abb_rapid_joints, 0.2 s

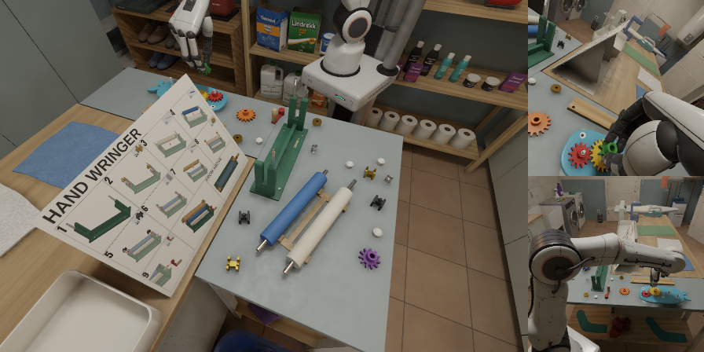R joints 35 11 103 25 57 -91, 587 -223 147, 0 1 -100, 95 30 0, 10, tips 21 50 176, 34 83 178, 8 79 177, -14 60 79, -31 59 72. Torso joints 465. Base. Camera 984 503 593, -40 -43 -81, -73 68 0
MoveAbsJ [35.2,11.2,103.4,24.9,57.1,-90.6], vmax, fine, tool0;
g_MoveTo 10.2;
Set_thumb [21.3,49.7,176.1];
Set_index [33.9,83.3,177.8];
Set_middle [8.3,79.2,177.3];
Set_ring [-14.4,60.4,79.5];
Set_little [-31.0,59.1,72.1];
Set_torso [464.6];
Set_base [0.0,0.0,0.0];

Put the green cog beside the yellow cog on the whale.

MoveAbsJ [37.3,17.7,98.5,26.7,55.9,-93.4], vmax, fine, tool0;
g_MoveTo 0.0;
Set_thumb [22.5,65.2,171.3];
Set_index [31.9,73.6,174.2];
Set_middle [8.0,73.2,174.8];
Set_ring [-14.6,61.0,78.8];
Set_little [-30.3,59.0,72.1];
Set_base [0.1,-0.1,0.0];
